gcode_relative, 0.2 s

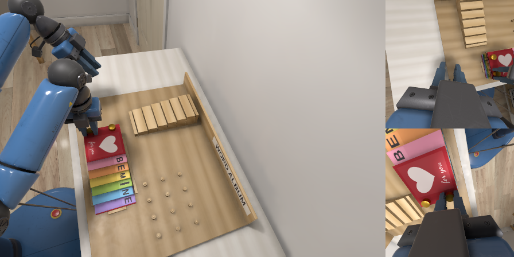R 364 159 71, 0 0 -100, -99 13 0, 21. L 414 342 144, 54 -20 -82, -34 -94 0, 24. Base. Camera 444 -284 692, 30 49 -82, 93 -34 14

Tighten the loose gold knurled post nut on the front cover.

T1 G91 G1 X0.0 Y0.0 Z0.0 A0.0 B0.0 C-13.2 S35.8
